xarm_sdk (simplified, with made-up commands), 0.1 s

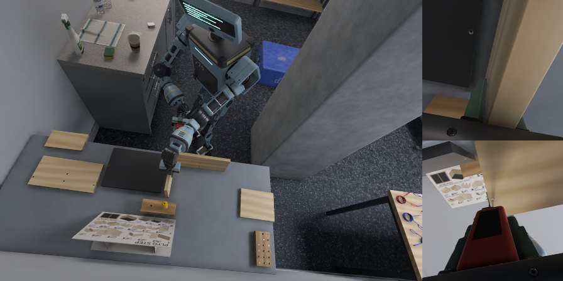R 433 190 892, 70 71 0, -71 70 0, 42. L 623 386 875, 12 13 -98, -72 69 0, 18. Base. Camera 824 738 2058, -41 -29 -87, -77 62 15
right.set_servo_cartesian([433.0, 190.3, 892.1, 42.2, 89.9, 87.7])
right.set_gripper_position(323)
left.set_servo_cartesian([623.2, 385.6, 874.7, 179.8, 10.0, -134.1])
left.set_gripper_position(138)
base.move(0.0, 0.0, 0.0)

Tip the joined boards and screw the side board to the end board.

right.set_servo_cartesian([426.9, 183.5, 894.0, 75.7, 89.4, 121.2])
right.set_gripper_position(246)
left.set_servo_cartesian([624.5, 385.2, 875.2, 179.8, 10.0, -134.1])
left.set_gripper_position(0)
base.move(0.1, 0.0, 0.0)
